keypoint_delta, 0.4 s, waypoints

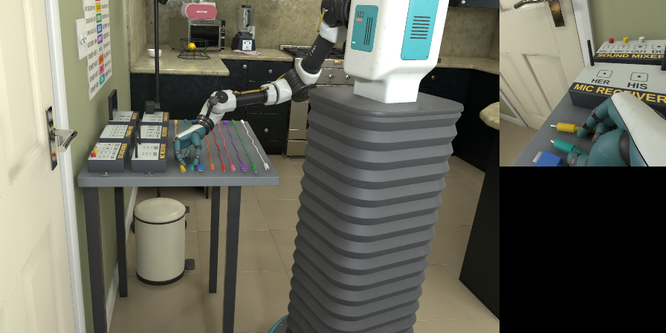R -161 475 1308, 21 68 -70, -96 0 -28, 10, tips 16 29 125, 16 64 126, 6 44 75, -10 40 66, -21 39 60. Base. Camera 1338, 2 34 94, 100 -6 0

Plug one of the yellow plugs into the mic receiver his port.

R492482488495500499503500502t500500500i500500500m500500500r500500500l500500500 B500500500
